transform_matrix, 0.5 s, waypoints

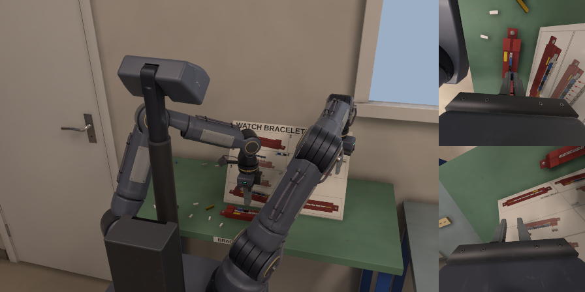R 441 -379 180, 0 0 -100, 26 97 0, 23. L 354 -114 69, 0 1 -100, 100 -1 0, 5. Base. Camera -766 -379 887, 84 27 -47, 29 -96 -3
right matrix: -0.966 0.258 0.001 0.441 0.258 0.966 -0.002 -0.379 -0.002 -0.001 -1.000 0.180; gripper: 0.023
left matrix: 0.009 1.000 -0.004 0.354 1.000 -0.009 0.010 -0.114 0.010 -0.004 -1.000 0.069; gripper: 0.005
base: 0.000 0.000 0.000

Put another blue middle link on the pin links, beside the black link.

right matrix: -0.966 0.258 -0.003 0.441 0.258 0.966 -0.002 -0.379 0.002 -0.003 -1.000 0.181
left matrix: 0.008 1.000 -0.002 0.348 1.000 -0.008 0.007 -0.131 0.007 -0.002 -1.000 0.061; gripper: 0.000
